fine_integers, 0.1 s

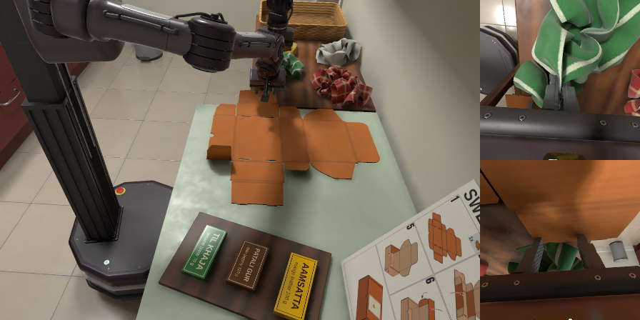R 556 70 19, 9 57 -81, -99 16 0, 50. L 599 158 75, 0 0 -100, 98 -18 0, 4. Base. Camera 342 -945 641, 9 73 -68, 99 -11 1
55641,6975,1881,-16979,19907,5419,4952,59881,15843,7474,24087,20156,-51,366,0,0,0

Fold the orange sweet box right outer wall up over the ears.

55582,6819,851,-17037,19999,5380,4959,61323,14666,8525,24096,20154,-82,0,-3,-3,-1
